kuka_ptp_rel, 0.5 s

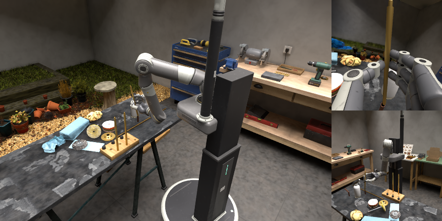R joints -47 69 -11 127 81 -118 136, 594 180 201, 100 3 1, 3 -98 21, 6, tips 0 -16 175, 30 14 178, 0 14 178, -30 14 178. Torso joints 893. Base. Camera -718 991 1024, 66 -56 -51, -64 -77 3

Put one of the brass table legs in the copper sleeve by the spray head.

PTP_REL {A1 -0.21, A2 1.00, A3 0.35, A4 -1.16, A5 0.44, A6 0.16, A7 -0.33}
GRIP(0.0)
